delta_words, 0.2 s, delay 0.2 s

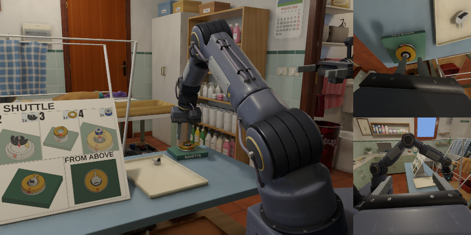R 431 33 934, -94 7 -34, -35 -7 93, 110. L 32 301 1130, -7 95 30, -99 -3 -14, 29. Base. Camera 385, 0 20 98, 100 -1 0

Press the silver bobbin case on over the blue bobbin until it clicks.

R right 0 tipaway 0 L left 33 up 5 near 43 tipnear 1 cw 16 tipleft 6 B500500500
